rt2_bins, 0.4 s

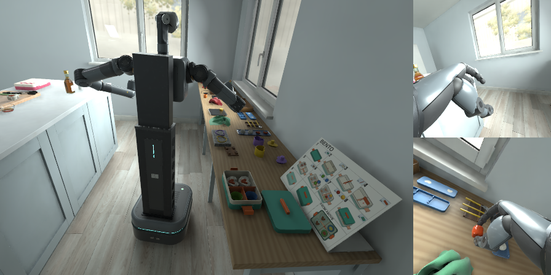R 456 -498 136, 11 0 -99, 0 -100 0, 14, tips 17 25 123, 25 66 125, 6 44 72, -13 40 65. L 489 380 205, 67 -1 -74, -53 -70 -47, 37, tips 17 -9 124, 27 -83 125, 6 -44 74, -13 -40 67. Base. Camera -1135 -377 669, 89 6 -46, 11 -99 8

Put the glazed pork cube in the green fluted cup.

0 128 127 128 128 128 126 225 128 128 128 128 128 128 128 128 128 128 128 128 128 127 128 128 128 128 156 128 128 128 128 128 128 128 128 128 128 128 128 128 128 88
